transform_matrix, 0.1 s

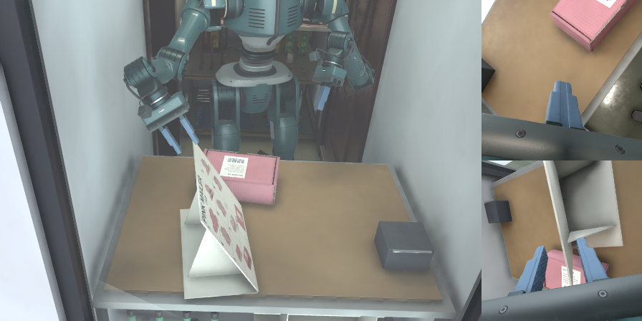R 634 -412 1090, 36 45 -82, -13 -84 -52, 40. L 451 47 1048, 41 -40 -82, -91 -10 -41, 0. Base. Camera 1666 -609 1769, -78 26 -57, 29 96 4
right matrix: 0.924 -0.129 0.361 0.634 -0.294 -0.843 0.451 -0.412 0.246 -0.522 -0.816 1.090; gripper: 0.040
left matrix: -0.083 -0.907 0.413 0.451 -0.911 -0.100 -0.401 0.047 0.405 -0.409 -0.818 1.048; gripper: 0.000
base: 0.000 0.000 0.000

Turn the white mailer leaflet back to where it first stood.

right matrix: 0.924 -0.128 0.362 0.639 -0.293 -0.843 0.451 -0.406 0.247 -0.522 -0.816 1.079; gripper: 0.030
left matrix: -0.083 -0.907 0.413 0.451 -0.911 -0.100 -0.401 0.047 0.405 -0.409 -0.818 1.047
